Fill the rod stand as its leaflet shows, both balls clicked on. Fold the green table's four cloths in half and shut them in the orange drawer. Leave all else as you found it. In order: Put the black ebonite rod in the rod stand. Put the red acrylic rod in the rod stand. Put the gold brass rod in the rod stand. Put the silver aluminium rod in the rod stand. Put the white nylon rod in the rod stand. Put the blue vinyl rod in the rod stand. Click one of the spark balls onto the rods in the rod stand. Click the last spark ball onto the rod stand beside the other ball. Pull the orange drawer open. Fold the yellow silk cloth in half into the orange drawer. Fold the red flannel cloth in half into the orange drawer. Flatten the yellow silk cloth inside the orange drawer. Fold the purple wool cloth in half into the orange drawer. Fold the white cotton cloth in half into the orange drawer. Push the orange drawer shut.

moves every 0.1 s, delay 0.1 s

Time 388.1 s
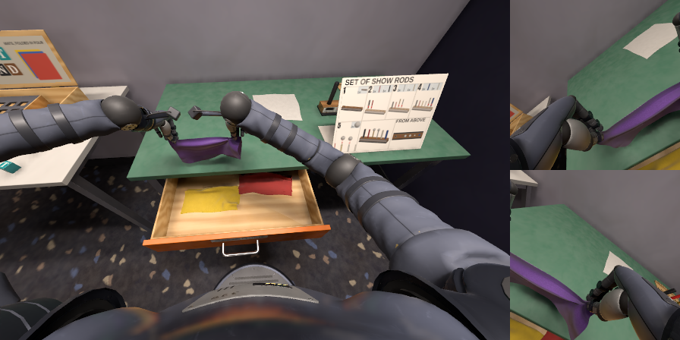C554 R482604362496600507492493599000t515537625i522548625m505548626r487547622l473549609e557589312 L429604358502600507509507401000t515464626i521451625m504451626r487453621l473451610e373542274 E497554

R495503465e506492504 L495503465498500500500
R496505466498500499500e507487507 L496506465
R496510466e506488506 L496510466498500500500
R497514467498500500500e506489505 L497514467498500500500
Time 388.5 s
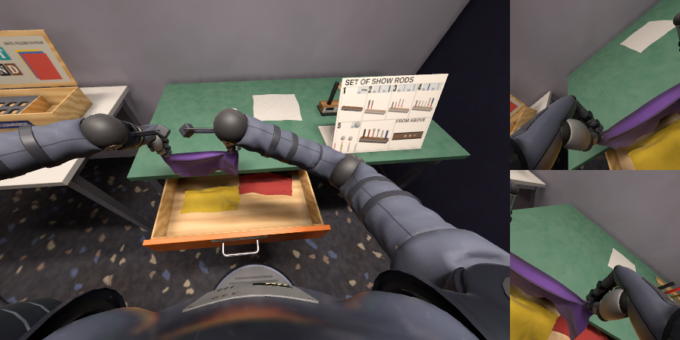C554 R480606347496600505492494599000t515537625i522548625m505548626r487547622l473549609e559587313 L427605343502600506509506401000t515464626i521451625m504451626r487453621l473451610e367544262 E497554

R498517469497500500500e505493503 L498517469497500500500
R499519471497500500500e501503499 L499520471497500500500
R499521472497500499500 L499522472497500500500
R499523472497500499500 L499522472497501499500
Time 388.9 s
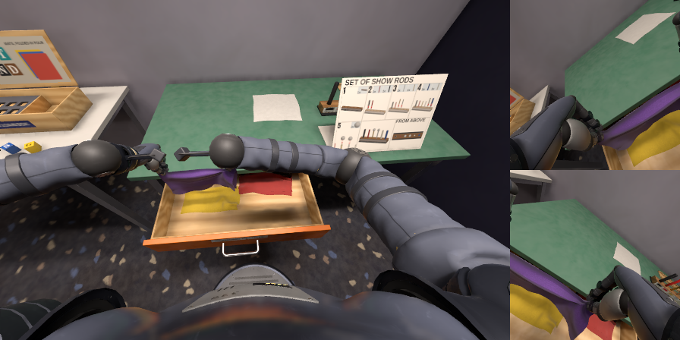C554 R479612334496600503492497600000t515537625i522548625m505548626r487547622l473549609e561585314 L426612329502600503509503400000t515464626i521451625m504451626r487453621l473451610e365547254 E497554

R499524473497499500500 L499524473497501499500
R500526476497499500500 L500526476497500500500
R502528479496500500500 L502528479497500500500
R502529481496500499500 L502529480497500500500e500503501
